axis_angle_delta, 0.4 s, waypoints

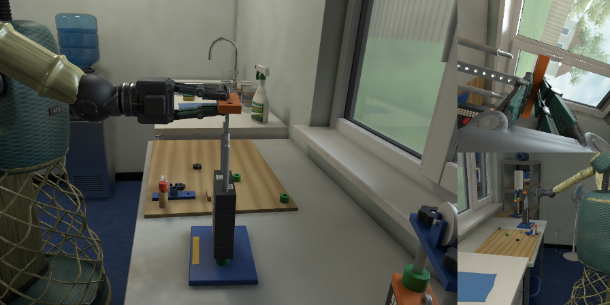R 881 -347 354, 95 33 0, 0 0 100, 15. Base. Camera 1065 -972 494, -23 91 -35, 97 26 4

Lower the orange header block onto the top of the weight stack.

position: -0.1 0.0 -5.8; rotation: -0.23 -0.94 -0.24 1.5; gripper: 0.7
base: 0.0 0.0 0.0
